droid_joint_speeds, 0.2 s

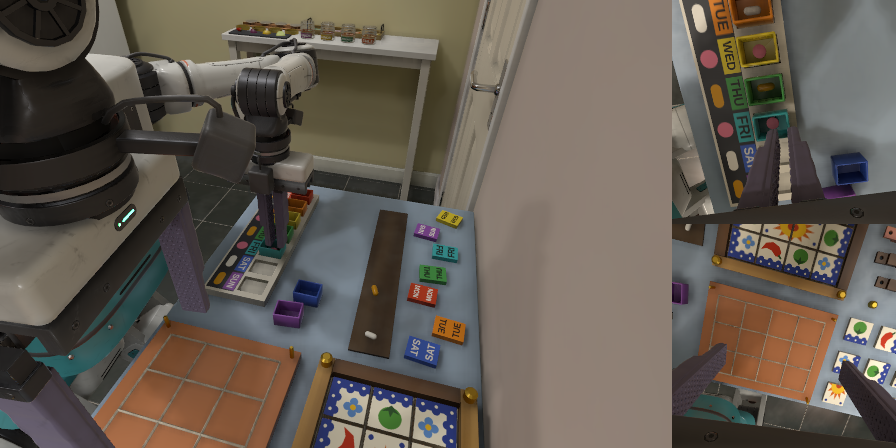R joints 123 52 -82 118 -55 108 -107, 318 -208 224, 0 0 -100, 0 -100 0, 128. L joints 89 44 -77 133 -82 99 -6, 308 146 58, 0 0 -100, 99 -10 0, 10. Torso joints 240. Base. Camera 474 -357 504, -9 78 -62, 99 14 3

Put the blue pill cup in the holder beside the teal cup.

[0.00, 0.00, 0.00, 0.00, 0.00, 0.00, 0.00, 0.00, 0.01, -0.52, -0.08, -0.58, -0.14, 0.01, -0.08, 0.61, 0.000, 0.000, 0.000, 0.00]
